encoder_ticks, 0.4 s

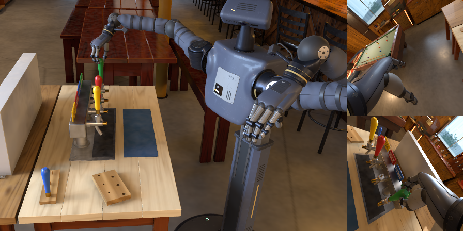R joints 73 107 -74 65 127 -70 -61, 319 -723 319, 3 -1 -100, 97 24 3, 21, tips 15 29 124, 23 66 125, 5 65 125, -10 43 56, -22 42 51. L joints 28 110 6 107 108 -81 19, 400 444 528, 0 0 -100, -100 0 0, 96, tips 15 12 123, 21 -106 124, 4 -106 125, -13 -107 122, -28 -104 102. Torso joints 772. Base. Camera 1055 953 969, -52 -71 -47, -82 56 6
2876,3266,1205,2791,3497,1253,1356,21,15,29,124,23,66,125,5,65,125,-10,43,56,-22,42,51,2364,3295,2117,3270,3272,1127,2260,96,15,12,123,21,-106,124,4,-106,125,-13,-107,122,-28,-104,102,772,0,0,2048

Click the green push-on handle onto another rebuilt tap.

2877,3242,1166,2756,3514,1264,1322,7,20,64,108,21,47,118,5,47,117,-10,43,56,-22,42,52,2332,3313,2140,3270,3281,1139,2268,96,15,12,123,21,-106,124,4,-106,125,-13,-107,122,-28,-104,102,771,0,0,2048
